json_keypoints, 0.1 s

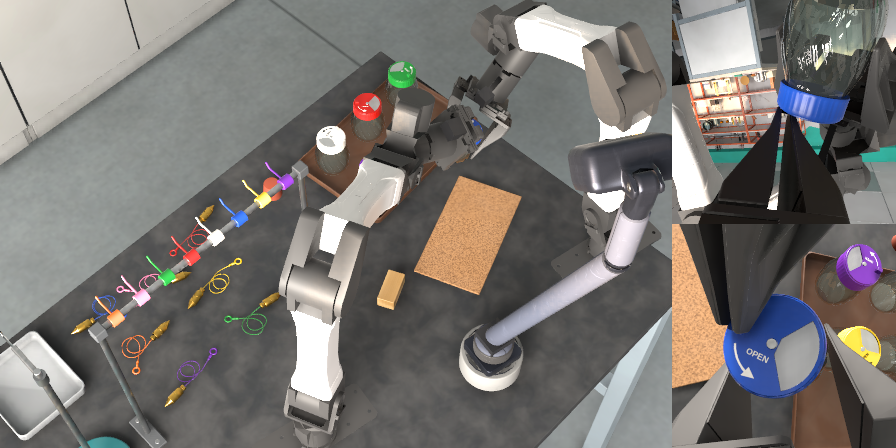R 317 -163 931, -4 66 -75, 81 46 36, 64. L 282 -159 977, 0 -94 -35, 93 -13 34, 6. Camera -522 564 2368, 48 -27 -84, -54 -84 -4
{"right": {"points": [322.1, -242.4, 1020.2, 283.3, -182.1, 915.3, 350.9, -143.5, 945.8]}, "left": {"points": [281.9, -46.4, 1019.9, 293.9, -160.2, 981.7, 269.9, -157.0, 973.1]}}

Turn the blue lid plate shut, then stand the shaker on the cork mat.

{"right": {"points": [324.2, -241.9, 1019.7, 288.3, -181.0, 916.0, 346.8, -145.3, 942.8]}, "left": {"points": [306.8, -49.3, 1028.4, 293.7, -159.0, 980.7, 275.8, -152.4, 974.6]}}
